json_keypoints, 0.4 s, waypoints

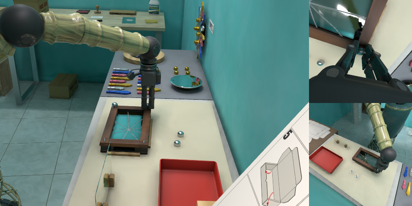R 834 115 83, 1 -1 -100, -5 100 -1, 20. Base. Camera 866 -1094 694, 0 89 -45, 100 2 3
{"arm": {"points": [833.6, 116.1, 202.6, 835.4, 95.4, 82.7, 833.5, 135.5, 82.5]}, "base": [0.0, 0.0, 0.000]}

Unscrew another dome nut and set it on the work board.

{"arm": {"points": [834.3, 116.5, 202.2, 849.3, 106.6, 82.2, 820.5, 127.2, 82.2]}}
